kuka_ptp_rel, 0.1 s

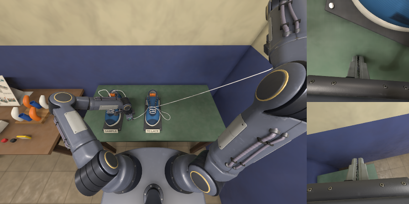R joints -32 20 -59 59 -40 89 -110, 419 -519 560, -9 -64 -77, -99 14 0, 3. L joints 35 66 41 106 -87 56 -11, 439 188 20, 0 0 -100, 95 30 0, 2. Torso joints 579. Base. Head 0 54. Camera 47 0 803, 59 0 -81, 0 -100 0

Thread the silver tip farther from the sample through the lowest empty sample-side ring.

R: GRIP(0.0)
L: GRIP(19.5)
